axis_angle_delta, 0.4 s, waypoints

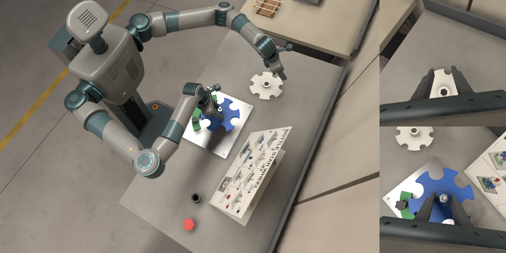R 588 84 128, 33 26 -91, 62 -78 0, 43. L 776 432 121, 40 27 -87, 57 -82 1, 49. Base. Camera 834 -398 1204, -29 30 -91, 87 49 -12

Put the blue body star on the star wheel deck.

right position: 0.0 -0.1 -4.8; rotation: 0.76 0.65 0.00 0.5; gripper: 3.3
base: 0.0 0.0 0.0
